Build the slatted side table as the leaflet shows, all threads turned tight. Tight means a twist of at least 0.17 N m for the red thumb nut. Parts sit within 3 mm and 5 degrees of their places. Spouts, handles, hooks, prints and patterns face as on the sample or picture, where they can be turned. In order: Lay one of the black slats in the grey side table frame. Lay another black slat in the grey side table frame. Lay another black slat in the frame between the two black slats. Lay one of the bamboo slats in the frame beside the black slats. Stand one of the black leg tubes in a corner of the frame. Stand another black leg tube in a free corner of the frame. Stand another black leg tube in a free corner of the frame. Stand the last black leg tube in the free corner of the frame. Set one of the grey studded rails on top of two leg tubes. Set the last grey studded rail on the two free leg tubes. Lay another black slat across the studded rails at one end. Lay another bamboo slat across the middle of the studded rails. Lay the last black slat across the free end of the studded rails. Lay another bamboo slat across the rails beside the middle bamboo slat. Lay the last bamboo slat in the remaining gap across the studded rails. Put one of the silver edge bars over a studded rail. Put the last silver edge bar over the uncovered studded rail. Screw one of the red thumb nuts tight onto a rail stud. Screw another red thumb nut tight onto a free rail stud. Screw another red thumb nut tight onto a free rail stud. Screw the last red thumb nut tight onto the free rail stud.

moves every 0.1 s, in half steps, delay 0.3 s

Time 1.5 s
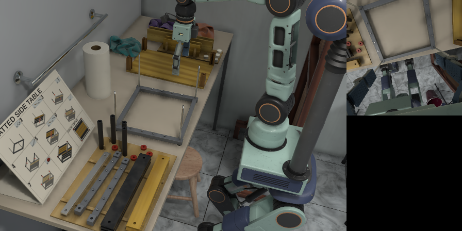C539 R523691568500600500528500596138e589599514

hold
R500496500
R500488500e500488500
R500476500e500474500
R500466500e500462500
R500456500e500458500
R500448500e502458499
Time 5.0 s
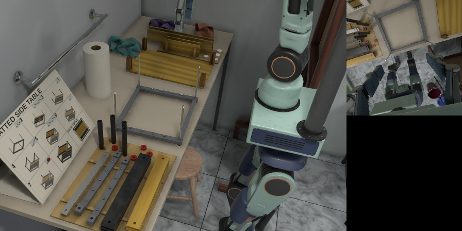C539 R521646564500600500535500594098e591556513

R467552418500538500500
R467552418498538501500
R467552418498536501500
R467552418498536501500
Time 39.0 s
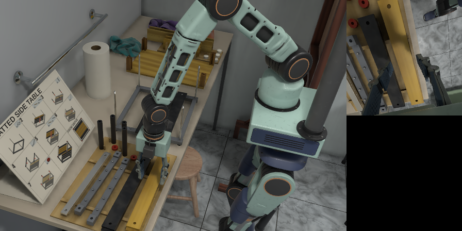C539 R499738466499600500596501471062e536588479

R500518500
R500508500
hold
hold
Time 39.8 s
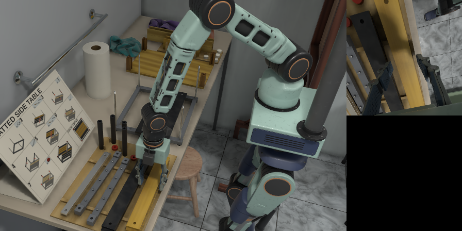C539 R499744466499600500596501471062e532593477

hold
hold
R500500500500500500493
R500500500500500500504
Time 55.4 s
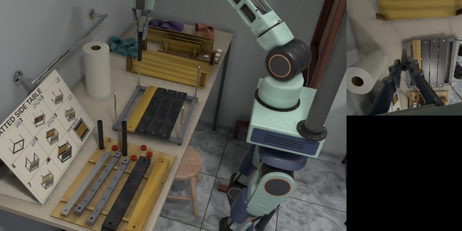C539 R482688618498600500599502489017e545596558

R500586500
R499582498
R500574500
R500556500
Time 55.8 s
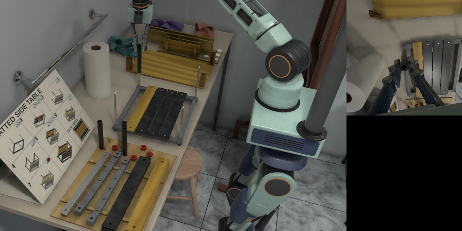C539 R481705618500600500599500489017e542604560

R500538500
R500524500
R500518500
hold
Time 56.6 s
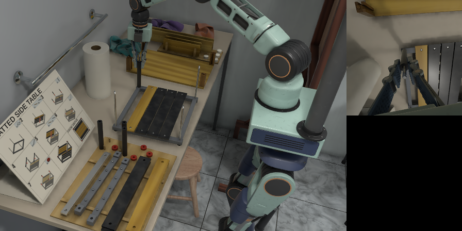C539 R481722618499600500599501489017e539613563

hold
hold
hold
hold
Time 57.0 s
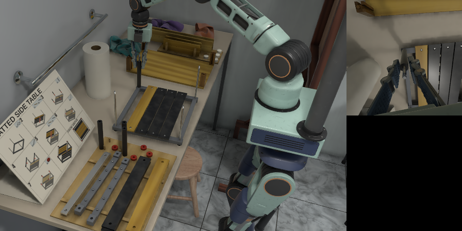C539 R481723618499600500599501489028e539614563

hold
hold
R500490500500500500507
R500478500
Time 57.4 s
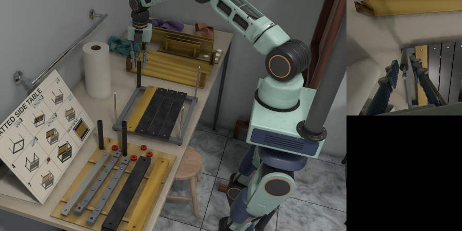C539 R481723618499600500599501489030e539614563

R500464500
R499452498
R499438494
R500430487
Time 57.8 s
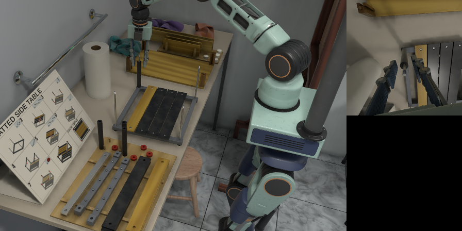C539 R481720618499600500599501489037e539612563

R497426465
R496432441
R494456417
R493482402499500498500
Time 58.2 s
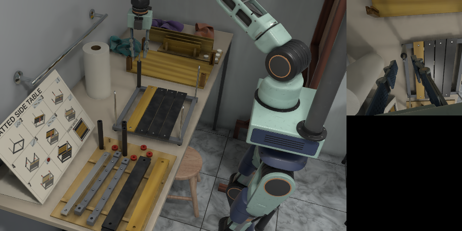C539 R481706615499600501599501489037e541605560

R491500398
R491506398
R493508397
R494508399
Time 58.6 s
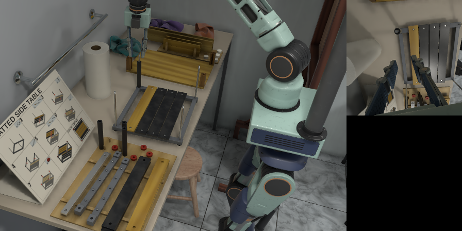C539 R479698596499600501599501489037e543591549

R491508398
R491508398e500480462
R493508397
R492508400
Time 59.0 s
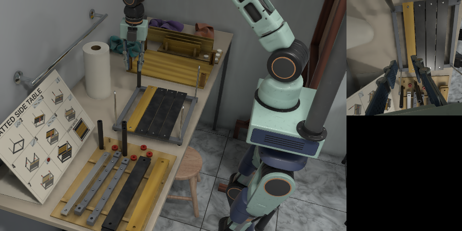C539 R477699576499600501599501489037e543584538

R491508398
R493508397
R491508398
R492508400
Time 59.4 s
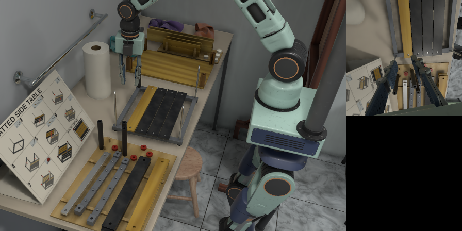C539 R475701551499600500599501489037e543580528

R493514406
R493520420
R497536447
R498550471
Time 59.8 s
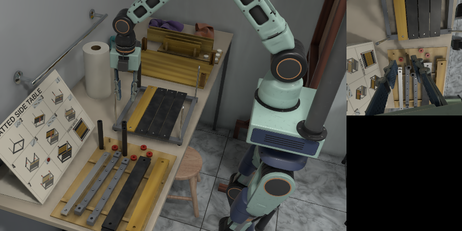C539 R473703528499600500599501489037e541578518

R498544492
R499528498
R500512500
R500504500
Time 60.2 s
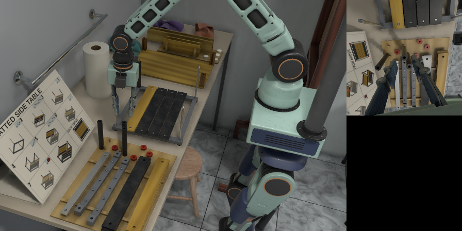C539 R472712518500600500599500489037e537581512

hold
hold
R500506500
R500514500
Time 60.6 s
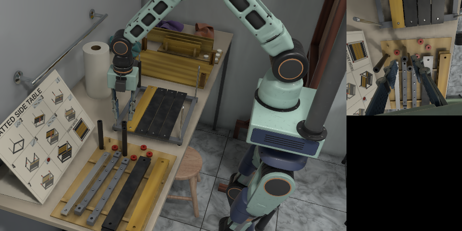C539 R472714518499600500599501489037e535583512

R500528500
R500538500
R500540500
R500536500
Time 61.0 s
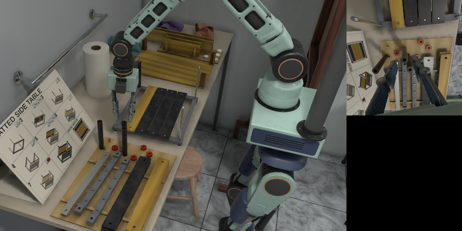C539 R472717518499600500599501489037e535584512

R500526500
R500514500
R500506500
R500502500
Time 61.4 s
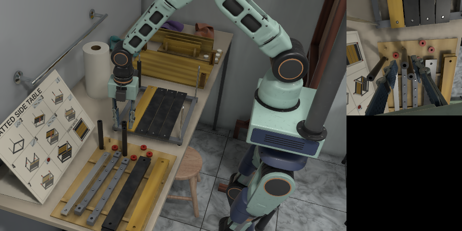C539 R472725518500600500599500489037e531588512

hold
hold
R500500500500500500476
hold
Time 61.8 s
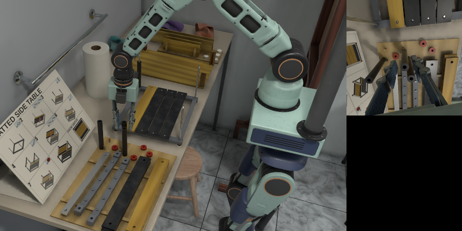C539 R472726518499600500599501489037e530589512

hold
hold
hold
hold
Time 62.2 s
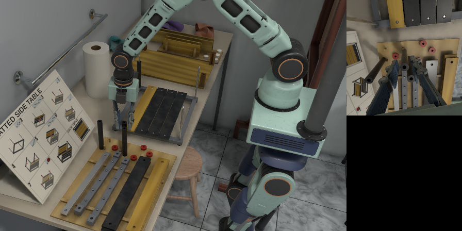C539 R472726518499600500599501489023e530589512

R500500500500500500493
R500500500500500500504
hold
hold
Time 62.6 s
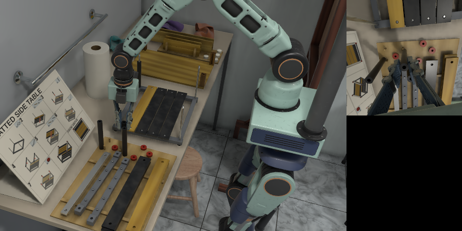C539 R472726518499600500599501489018e530589512

hold
hold
R500490500
R500478500
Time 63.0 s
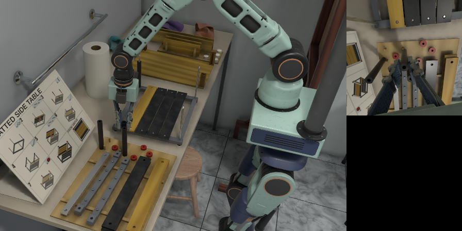C539 R472726518499600500599501489018e530589512

R500462500e518478504
R502448499e525472505
R505434504
R512432514
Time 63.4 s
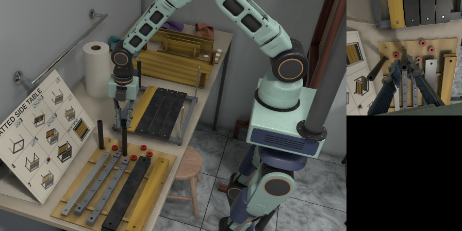C539 R472723518499600500599501489018e531588512

R527440533
R544450553501500497500
R558460566
R561466572
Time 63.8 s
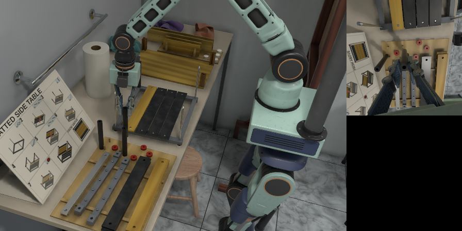C539 R474709520499600500599501489018e538581513

R562470573498500496500
R562470573
R562470573
R564470573501500497500
